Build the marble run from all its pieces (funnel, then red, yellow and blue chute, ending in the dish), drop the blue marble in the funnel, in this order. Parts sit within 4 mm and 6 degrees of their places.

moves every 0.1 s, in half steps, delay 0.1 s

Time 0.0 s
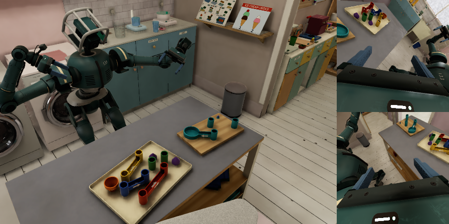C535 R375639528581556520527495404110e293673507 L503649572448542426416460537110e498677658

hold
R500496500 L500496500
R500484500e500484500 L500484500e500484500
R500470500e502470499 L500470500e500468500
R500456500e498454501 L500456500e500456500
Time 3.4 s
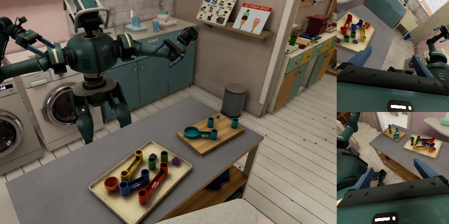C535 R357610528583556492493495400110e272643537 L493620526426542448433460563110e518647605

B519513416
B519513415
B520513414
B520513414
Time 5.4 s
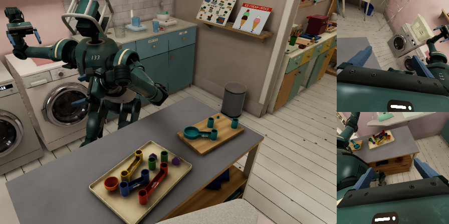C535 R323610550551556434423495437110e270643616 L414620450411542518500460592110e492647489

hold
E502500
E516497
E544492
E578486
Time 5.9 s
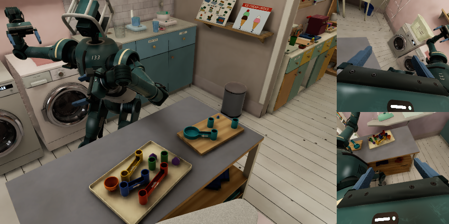C535 R323610550551556434423495437110e270643616 L414620450411542518500460592110e492647489

E611480
E633476
E643474
E639474
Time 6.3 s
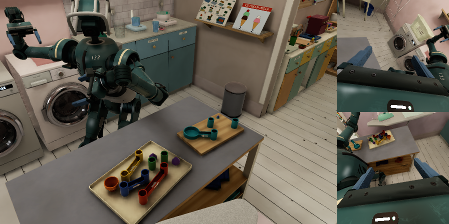C535 R323610550551556434423495437110e270643616 L414620450411542518500460592110e492647489

E622478
E592483
E555490
hold
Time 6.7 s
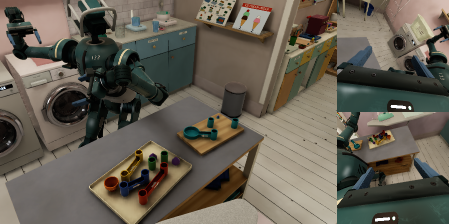C535 R323610550551556434423495437110e270643616 L414620450411542518500460592110e492647489

hold
hold
hold
hold
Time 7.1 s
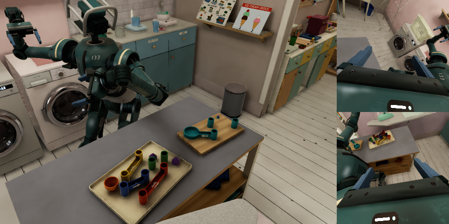C535 R323610550551556434423495437110e270643616 L414620450411542518500460592110e492647489

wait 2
L503506497500496497500
L508518489503488492500
L517536477504478484500
L528554466506468477500e535494524
L544572459507458470500e548488534
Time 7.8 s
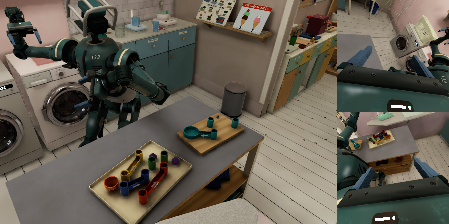C535 R323610550551556434423495437110e270643616 L417625447413548509487459590110e496647492

L564586453509448466500e557482542
L583598451509442463500e562484554
L605606455506436460500e565480562
L623612462503432460500e565480574
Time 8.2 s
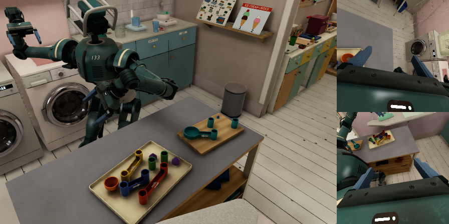C535 R323610550551556434423495437110e270643616 L431644437429568482445462574110e509643502

L639610475500432463500e564480584
L650608492500436466500
L654600510497440469500
L648590527496444473500e545474596
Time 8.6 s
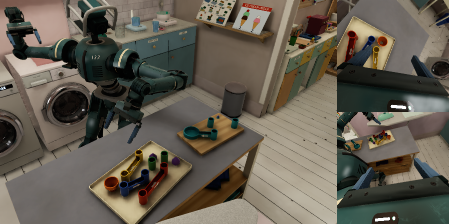C535 R323610550551556434423495437110e270643616 L460666433464582456410481539110e521638521

Re501500501 L639580543494450477500e537478593
L623570552494458483500e527482589
L605560557494464486500e521478586
L585554559496472490500e511480574
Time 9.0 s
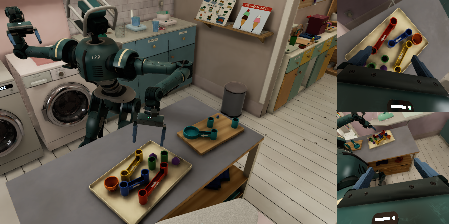C535 R323610550551556434423495437110e270643616 L488682442493583445400496506110e527633540

L565540557497478494500e508486568
L548530548497482497500
L532522535497488497500
L520514523500494497500
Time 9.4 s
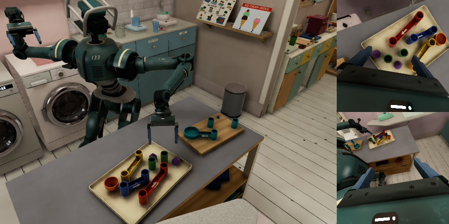C535 R323610550551556434423495437110e270643616 L500691452505582443400499490110e528631552

hold
L503502503500498500500
hold
hold
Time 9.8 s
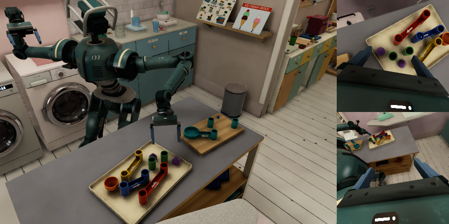C535 R323610550551556434423495437110e270643616 L502692454507582443401500488110e528630553

L496512499500500500460
L494526497501500501460
L493534499501500501460
L496534499500500500460
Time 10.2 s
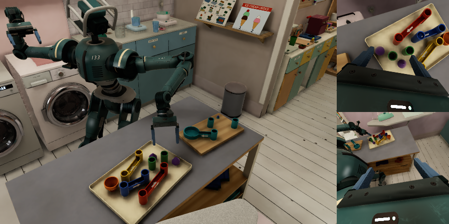C535 R323610550551556434423495437110e270643616 L501695454506582443401500488091e528631551

L496534499500500500468
L496536499
L497534497
L497534497
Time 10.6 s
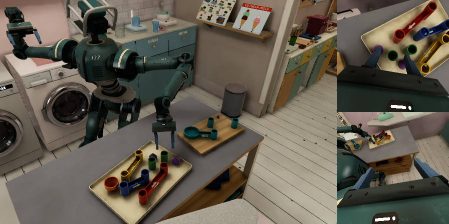C535 R323610550551556434423495437110e270643616 L500703454506582443401500488055e528632548

L499534496
L499534496
L499530496
L501524496500500500460
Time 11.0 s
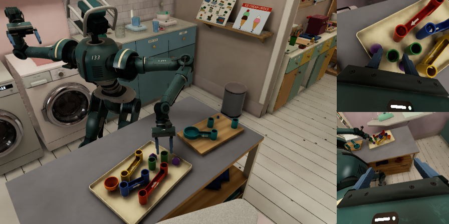C535 R323610550551556434423495437110e270643616 L500710453506582443401499488054e528633544

L500516497500500500460
L500508497500500500460
L500502500500500500460
hold
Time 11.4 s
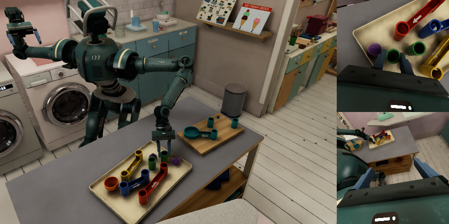C535 R323610550551556434423495437110e270643616 L500712452506582443401499488036e528633543

hold
hold
hold
L501478501
L506456506
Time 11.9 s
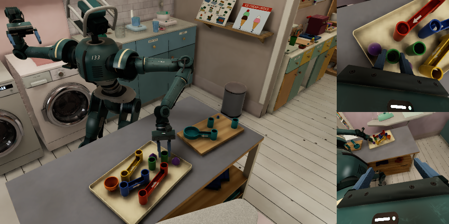C535 R323610550551556434423495437110e270643616 L500711452506582443401499488035e528633544

L518440518500496500500
L534438531500490500500e503486559
L548448540500478500500
L558462544500468500500
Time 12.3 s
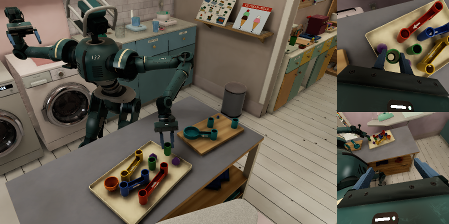C535 R323610550551556434423495437110e270643616 L507699458511582444402499480035e528630555

L564474544500462500500
L566480541500462500500
L566484538500462500500
L568486537500460500500
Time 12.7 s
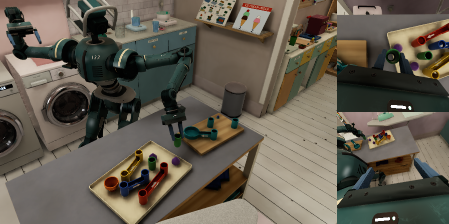C535 R323610550551556434423495437110e270643616 L520694467525582449411499455035e527627564

L569488535501460499500
L571488537501460499500e496498521
L571488537500460500500e496500521
L571488537500460500500e497502517
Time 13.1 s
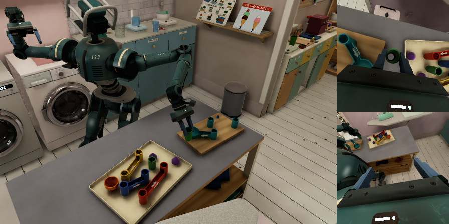C535 R323610550551556434423495437110e270643616 L535692474539582458428499431035e526627569

L572490535500460500500
L572492535500460500500
L571492537501462499500
L571492537501462499500
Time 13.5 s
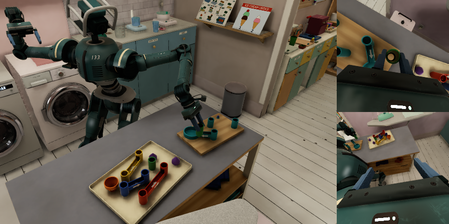C535 R323610550551556434423495437110e270643616 L550690482549583471450499414035e526626571

L572492538500460500500
L571492540500460500500
L571492540500460500500e501504496
L571494540500462497500e501504496
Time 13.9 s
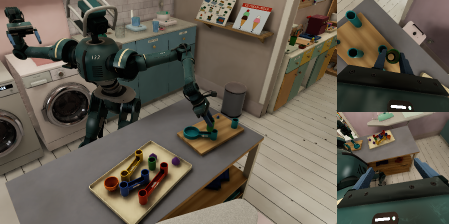C535 R323610550551556434423495437110e270643616 L564688490554583486476499403035e526626570

L571496543501460499500e503506492
L568496545500460500500
L565498545500460500500
L566498547500462500500
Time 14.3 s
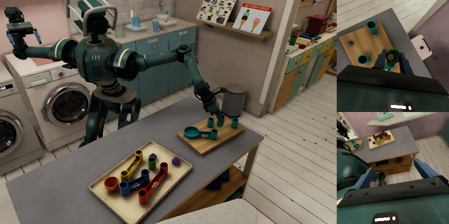C535 R323610550551556434423495437110e270643616 L579688499556583502505499400035e526627568

L566500550501468499500
L562502551501474499500
L549502541499484499500
L534502528499492499500e500508506
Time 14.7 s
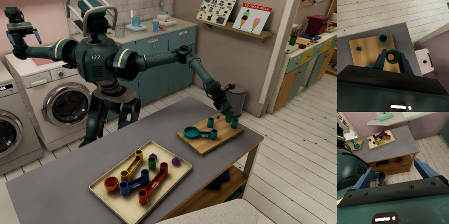C535 R323610550551556434423495437110e270643616 L591688509555583513524499403035e527627567

L518500516
hold
hold
hold
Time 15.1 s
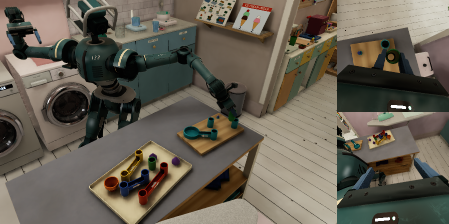C535 R323610550551556434423495437110e270643616 L594688511555582514525499403035e527628567

L514494514
L531490531
L541494544
L540506542
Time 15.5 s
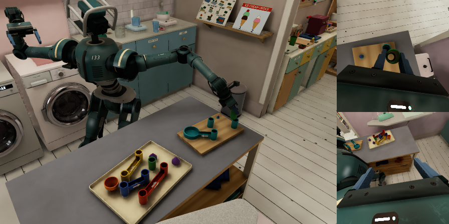C535 R323610550551556434423495437110e270643616 L599687516555582514525499403035e526628569

L531520531
L518530518
L507532507
L503528503e503514497
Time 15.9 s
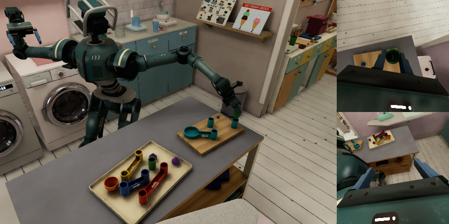C535 R323610550551556434423495437110e270643616 L604692521555582513525499403035e527630570

L500522500e504516496
L500520500
L500520500501500501500
L500522500500500503500
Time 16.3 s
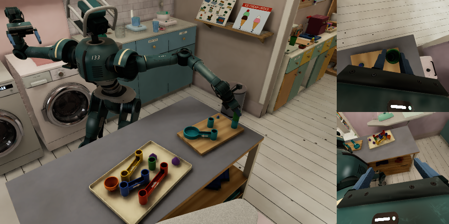C535 R323610550551555434423496437110e270643616 L604696521555582514525499403035e527632569

L501528499
L500532497500500506500
L501528496
hold
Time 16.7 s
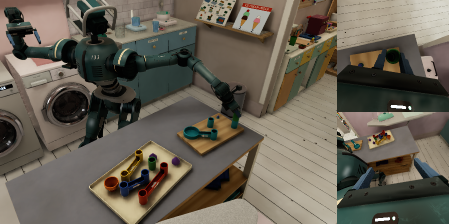C535 R322610550551555434423496437110e270643616 L604698521555582514525499403035e527633568

hold
L500512497500500503500
L499502499
L499500499500500500500
L499500499500500500525
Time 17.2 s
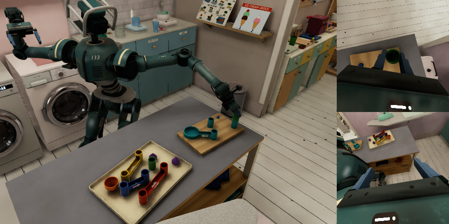C535 R323610550551556434423495437110e270643616 L604698521555583514525499403035e527632569

hold
hold
hold
hold
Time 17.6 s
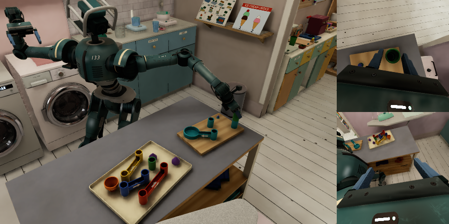C535 R323610550551556434423495437110e270643616 L604698521555582514525499403060e527632569

hold
L497496500
L487480493
L473464484500500500489
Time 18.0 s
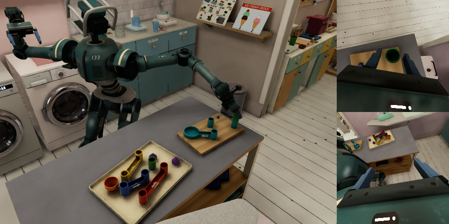C535 R323610550551556434423495437110e270643616 L603696520555582514525499403060e527631569

L449460466e496482507
L429466452500500503500e499486499
L415478441500498506500e501490487
L410488435497494508500e504494476
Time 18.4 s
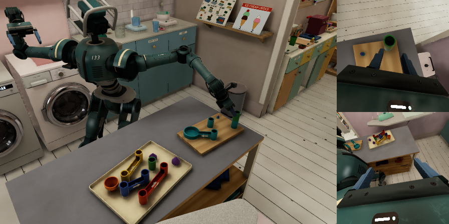C535 R323610550551556434423495437110e270643616 L589689512553583514526500403049e526628570

L408496431497492511500e506500466
L408500431497492514500e507506456
L408502431497492514500e507512453
L408504431494490514500
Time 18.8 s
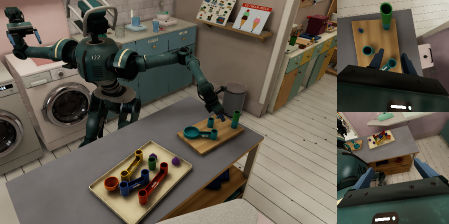C535 R323610550551556434423495437110e270643616 L570688497545588515531500405049e528629561

L408506431494490514500
L408506431494490514500
L408506431496490513500
L407506429496492513500
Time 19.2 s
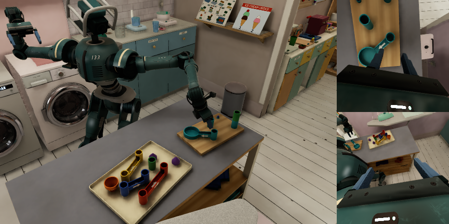C535 R323610550551556434423495437110e270643616 L551689483535592514538500408049e528631550

L408506428494492514500e494524435
L410506429493490513500e492526435
L410506429493490513500
L411506431494490511500
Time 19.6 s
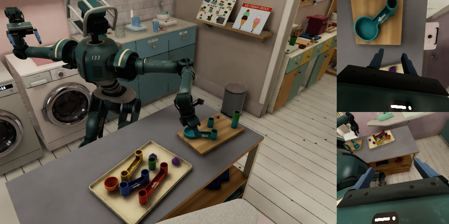C535 R323610550551556434423495437110e270643616 L532691468526596512544499410049e526636536

L410506429493490513500
L411506428493490513500
L411506428493492513500
L411506428494492511500
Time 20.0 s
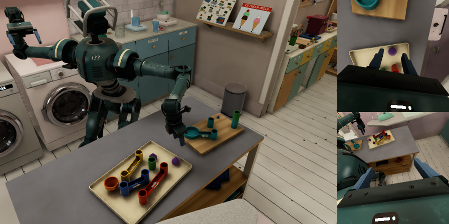C535 R323610550551556434423495437110e270643616 L513692453516598509550500414049e521639521

L410506426492490511500
L411506428492490511500
L411506428492490511500e455510435
L411506428492490511500e449506435
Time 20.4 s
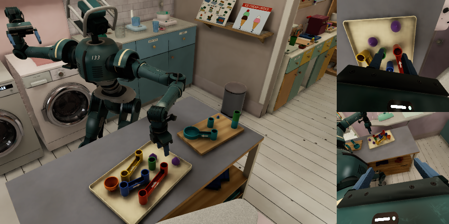C535 R323610550551556434423495437110e270643616 L494693438508600505556500417049e512643507

L410506426492490511500
L412508429493492510500
L419506433493494507500
L431506442496496504500
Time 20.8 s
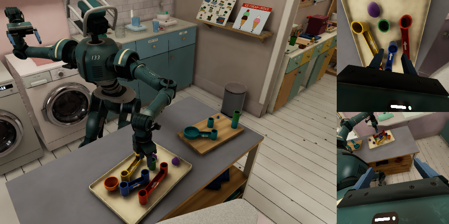C535 R323610550551556434423495437110e270643616 L476694424500600501561500421049e500645494

L449504458
L463502472
L483500486497500500500
L494500494
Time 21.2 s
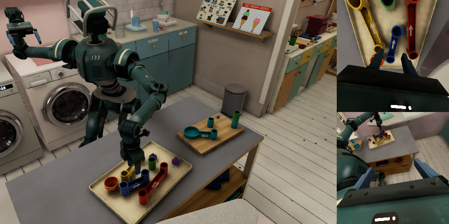C535 R323610550551556434423495437110e270643616 L467695417499600500562500422049e491645488

hold
hold
L506524503500500500497
L513548507
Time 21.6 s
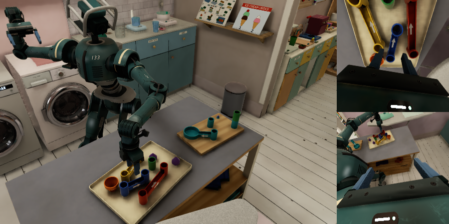C535 R323610550551556434423495437110e270643616 L468696417499600499562500422046e492646489

L513570507
L508578506
L506576503
L504564501
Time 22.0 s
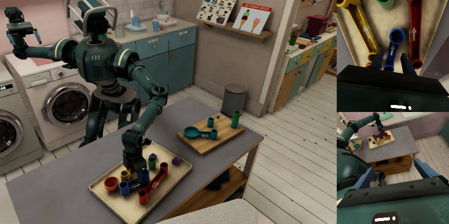C535 R323610550551556434423495437110e270643616 L470711418500600499562500422046e493651490

L501546501
L501534501500498500460
L500520500500498500460
L500508500500500500460
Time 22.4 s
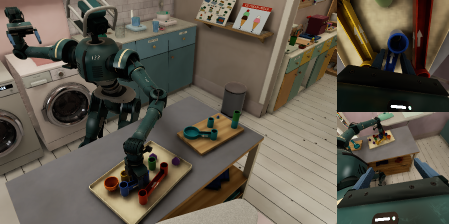C535 R323610550551556434423495437110e270643616 L470719418500600500563500422034e492654490

L500502500500500500467
L500500500
L500500500500500500500
hold
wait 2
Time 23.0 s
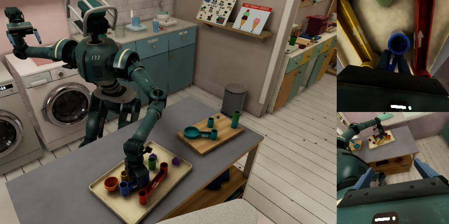C535 R323610550551556434423495437110e270643616 L470719418500600500563500422027e492654490

L501478501
L506454500
L516428501500502500500
L530416507500506500500
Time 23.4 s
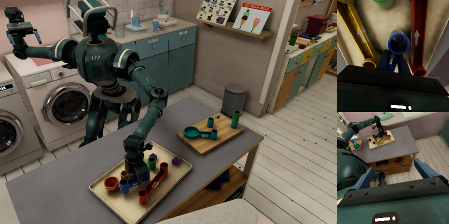C535 R323610550551556434423495437110e270643616 L472711418500600500562500422027e493651490

L551416520500516500500
L565428534500526500500
L572446550500532500500
L572460561500536500500
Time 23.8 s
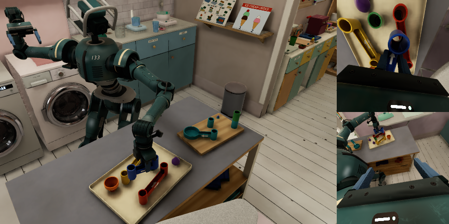C535 R323610550551556434423495437110e270643616 L484696425500600499549499413027e504645498

L568474565501538501500
L564482564501540501500
L558488561500540500500
L554490559501538499500
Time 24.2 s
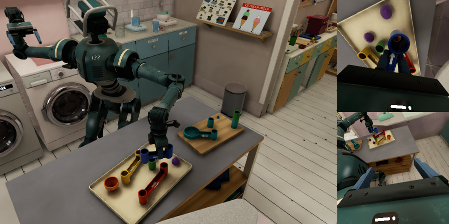C535 R323610550551556434423495437110e270643616 L497692438499600499522499402027e516642511

L552492558501538499500
L548494554501538501500
L547496552501540501500
L542498551500540500500
